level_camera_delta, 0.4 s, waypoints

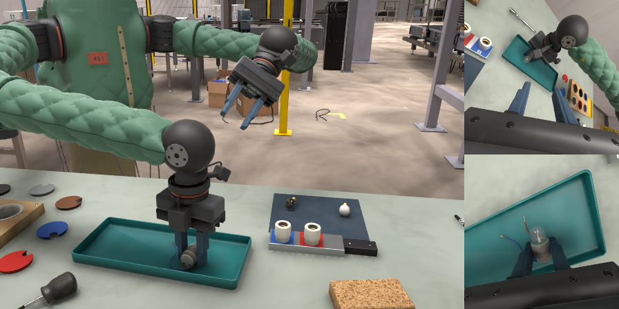R -74 424 563, -1 100 -1, 90 0 -43, 29. L 6 221 749, -47 61 -63, -82 -58 5, 40. Camera 1292, 0 38 93, 100 1 0

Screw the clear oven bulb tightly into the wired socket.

R500500500500500500472 L501501499500500500500
